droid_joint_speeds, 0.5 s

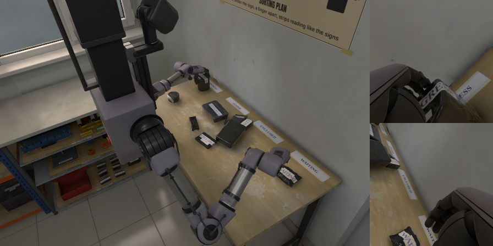R joints 5 38 121 51 -66 -20, 519 -330 156, 31 2 -95, 75 61 25, 29, tips 15 25 125, 22 69 125, 5 69 125, -11 40 66, -27 37 60. L joints 32 31 62 35 -42 -23, 668 561 81, 31 16 -93, -95 5 -31, 83, tips 15 2 124, 25 -97 125, 5 -95 125, -15 -94 122, -37 -90 109. Torso joints 390. Base. Camera -110 -826 1075, 30 69 -66, 88 -47 -9

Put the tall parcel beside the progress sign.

[0.00, 0.00, 0.00, 0.00, 0.00, 0.00, 0.69, 0.000, 0.000, 0.000, 0.000, 0.000, 0.000, 0.000, 0.000, 0.000, 0.000, 0.000, 0.000, 0.000, 0.000, 0.000, 0.00, 0.00, 0.00, 0.00, 0.00, 0.00, 0.00, -0.001, 0.018, -0.001, 0.001, -0.015, 0.000, 0.000, -0.013, 0.000, -0.001, -0.012, 0.000, -0.005, -0.016, -0.007, 0.000, 0.000, 0.000, 0.000]
